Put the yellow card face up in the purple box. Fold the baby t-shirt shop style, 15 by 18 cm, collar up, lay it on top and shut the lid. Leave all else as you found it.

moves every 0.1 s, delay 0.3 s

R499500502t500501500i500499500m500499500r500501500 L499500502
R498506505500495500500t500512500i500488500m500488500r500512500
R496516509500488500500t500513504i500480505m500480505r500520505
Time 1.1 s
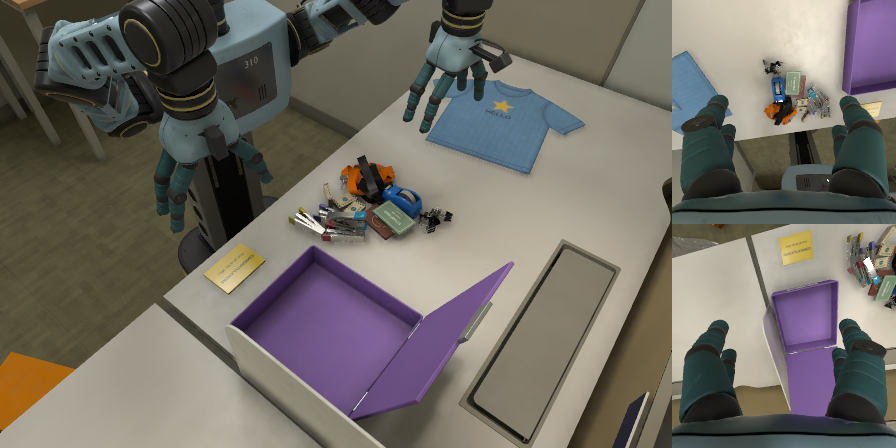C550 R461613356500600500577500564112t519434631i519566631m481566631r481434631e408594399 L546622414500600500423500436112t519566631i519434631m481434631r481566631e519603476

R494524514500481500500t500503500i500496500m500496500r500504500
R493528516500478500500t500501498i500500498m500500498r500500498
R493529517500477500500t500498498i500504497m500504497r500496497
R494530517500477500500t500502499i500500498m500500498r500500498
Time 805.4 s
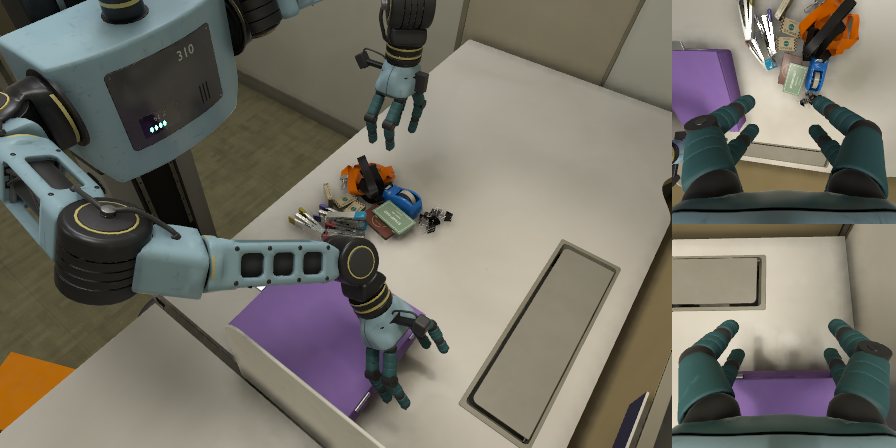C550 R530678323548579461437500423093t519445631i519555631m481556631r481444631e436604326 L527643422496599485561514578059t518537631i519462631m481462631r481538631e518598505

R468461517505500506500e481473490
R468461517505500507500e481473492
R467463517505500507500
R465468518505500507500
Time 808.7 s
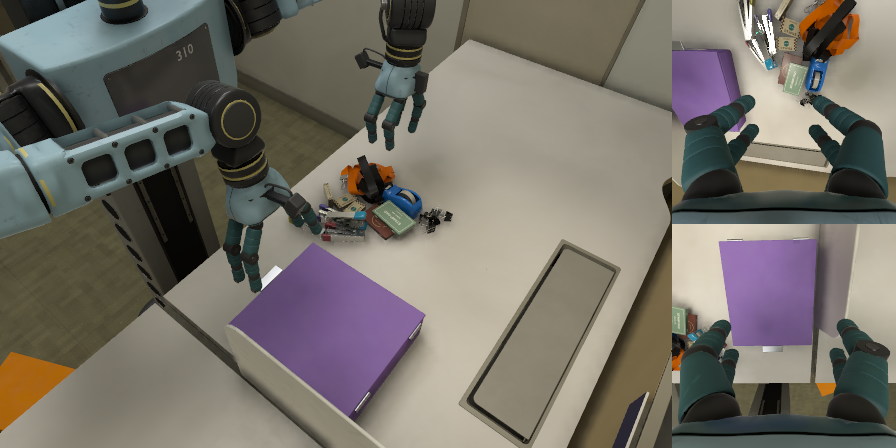C550 R479639351520597484437501422110t519437631i519563631m481563631r481437631e407579314 L527642422496599485561514578059t518537631i519462631m481462631r481538631e518598505

done
